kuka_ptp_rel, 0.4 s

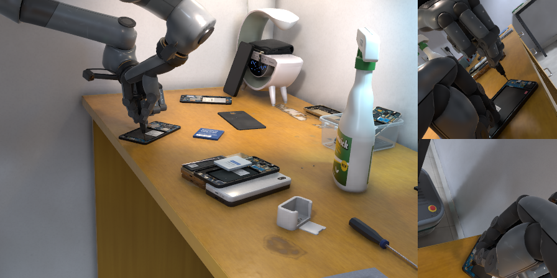R joints 47 43 -63 82 101 -71 -88, 501 -116 61, 1 0 -100, -54 84 -1, 0, tips 21 41 122, 24 52 123, 6 56 124, -14 43 56. L joints 37 11 -35 49 101 -60 -93, 547 -52 16, 0 -47 -88, 1 88 -47, 0, tips 23 -44 81, 23 -39 120, 6 -44 75, -13 -40 67. Torso joints 722. Base. Camera 20 -1060 377, 54 78 -32, 83 -56 4

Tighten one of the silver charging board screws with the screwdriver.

R: PTP_REL {A1 -12.13, A2 8.86, A3 1.65, A4 18.30, A5 -26.32, A6 26.95, A7 53.83}
L: PTP_REL {A1 0.14, A2 -0.18, A3 0.08, A4 -0.49, A5 0.06, A6 -0.05, A7 -0.31}
L: SET_index({index_x 0.0, index_y -1.1, index_z 0.1})
SET_torso({t1 1.0})
